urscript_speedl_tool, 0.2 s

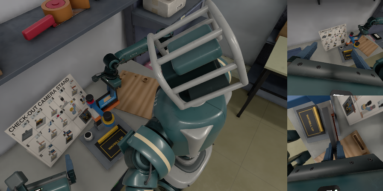R -186 814 666, -14 98 -13, -71 -1 71, 12. L -261 501 164, -42 50 76, 90 14 41, 110. Base. Camera 1039, -1 78 62, 100 1 0

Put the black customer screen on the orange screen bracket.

speedl(in_tool([-0.009, 0.000, 0.040, 0.00, 0.00, 0.00]), a=5) # right
rq_move(237) # right
speedl(in_tool([0.000, 0.000, 0.000, 0.00, 0.00, 0.00]), a=5) # left
rq_move(0) # left
set_base([0.000, 0.000, 0.00])
